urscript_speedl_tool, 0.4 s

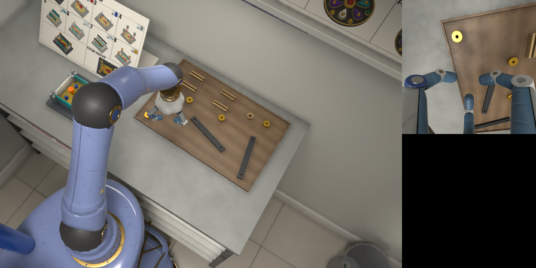R -20 1142 564, 0 100 1, 96 0 29, 43, tips 0 -32 136, 24 14 132, -24 14 132. Base. Camera 2079, 7 91 40, 100 -7 0

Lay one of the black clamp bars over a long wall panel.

speedl(in_tool([-0.068, 0.124, 0.020, 0.00, 0.00, -0.46]), a=5)
rq_move(176)
set_thumb([0.000, 0.001, 0.000])
set_index([-0.001, 0.000, 0.001])
set_middle([0.000, -0.002, -0.001])
set_base([0.000, 0.000, 0.000])
